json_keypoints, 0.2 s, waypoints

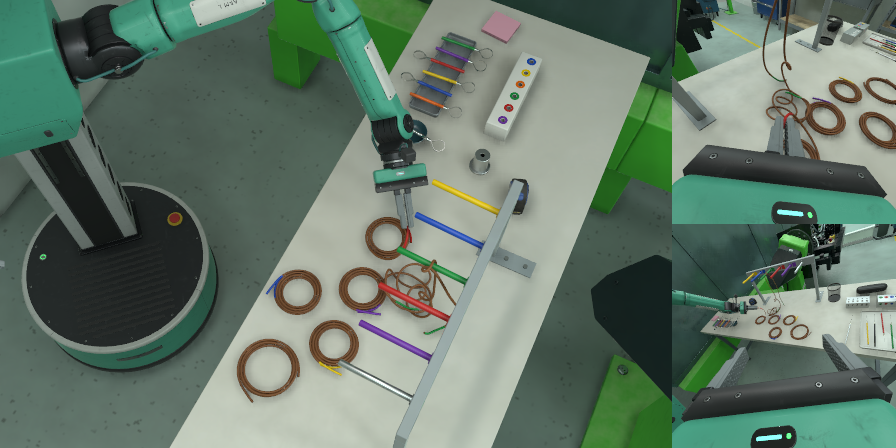R 550 -28 1291, 20 88 -44, 93 -31 -20, 110. L 474 733 956, 85 -12 -51, -17 -98 -6, 4. Camera 1164 370 2454, -44 13 -89, 31 95 -1
{"right": {"points": [525.8, -133.0, 1343.4, 489.2, -7.6, 1303.8, 610.2, -47.8, 1278.2]}, "left": {"points": [371.7, 747.9, 1017.3, 471.6, 721.8, 955.1, 475.7, 745.1, 956.4]}}

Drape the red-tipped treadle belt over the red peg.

{"right": {"points": [525.0, -133.1, 1343.8, 488.5, -7.7, 1304.2, 609.5, -47.9, 1278.8]}, "left": {"points": [398.1, 691.5, 1052.1, 507.7, 692.0, 1002.1, 506.5, 712.2, 1003.9]}}
